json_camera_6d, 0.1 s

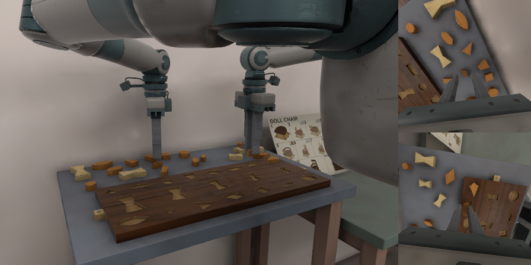R 156 47 904, 0 97 22, 47 20 -86, 19. L -124 58 909, 0 97 23, -13 -23 96, 39. Base. Camera 318, 0 -97 -23
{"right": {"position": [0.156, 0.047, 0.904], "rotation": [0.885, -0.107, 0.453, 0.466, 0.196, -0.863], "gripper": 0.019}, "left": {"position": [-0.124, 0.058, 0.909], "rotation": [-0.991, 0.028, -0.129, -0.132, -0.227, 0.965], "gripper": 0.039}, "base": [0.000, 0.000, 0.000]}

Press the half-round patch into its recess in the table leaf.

{"right": {"position": [0.156, 0.047, 0.904], "rotation": [0.885, -0.107, 0.452, 0.465, 0.203, -0.862], "gripper": 0.008}, "left": {"position": [-0.124, 0.058, 0.909], "rotation": [-0.991, 0.028, -0.130, -0.133, -0.227, 0.965], "gripper": 0.039}, "base": [0.000, 0.000, 0.000]}
